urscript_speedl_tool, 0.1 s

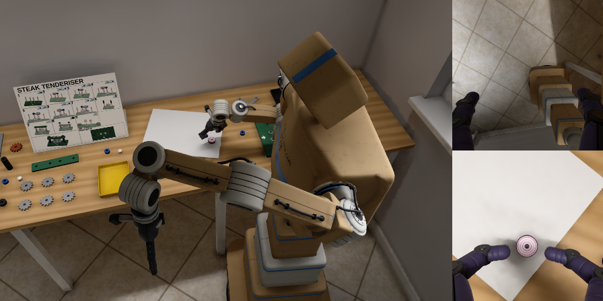R -49 1280 1149, -18 94 29, 85 0 52, 40, tips 0 -29 130, 0 28 130. L -169 899 433, 0 100 0, -8 0 100, 126, tips 0 75 146, 0 -74 147. Base. Camera 1336, 1 77 64, 100 -1 0

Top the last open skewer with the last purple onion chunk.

speedl(in_tool([-0.018, -0.001, 0.078, 0.00, 0.00, 0.00]), a=5) # right
rq_move(174) # right
set_thumb([0.000, 0.000, 0.000]) # right
set_index([0.000, 0.000, 0.000]) # right
speedl(in_tool([0.000, 0.000, 0.000, 0.00, 0.00, 0.00]), a=5) # left
rq_move(0) # left
set_thumb([0.000, 0.000, 0.000]) # left
set_index([0.000, 0.000, 0.000]) # left
set_base([0.000, 0.000, 0.00])
